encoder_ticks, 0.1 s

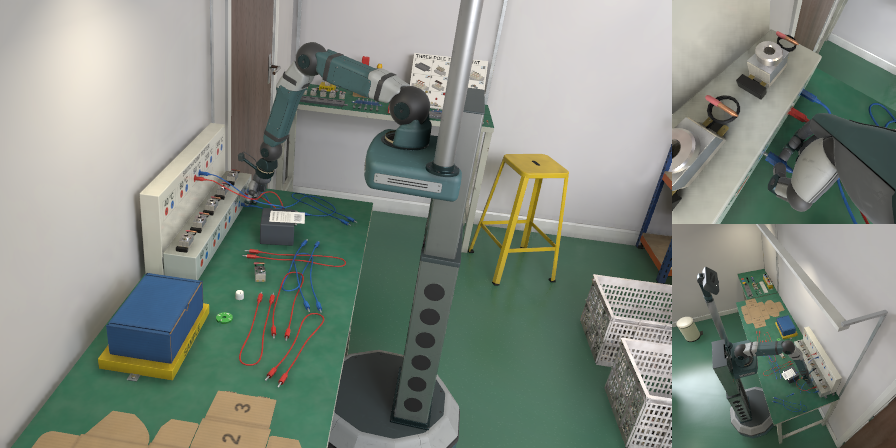R joints 19 72 91 1 75, 584 -137 831, 25 53 -81, 9 -85 -53, 1, tips 18 33 108, 19 53 110, 7 45 63. Torso joints 830. Base. Camera -49 1718 1824, 15 -87 -47, -97 -21 8
2259,2864,3089,2064,2903,1,18,33,108,19,53,110,7,45,63,830,0,0,2048

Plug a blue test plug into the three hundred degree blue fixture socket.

2258,2864,3087,2065,2903,0,18,36,106,19,49,107,7,45,62,830,0,0,2048
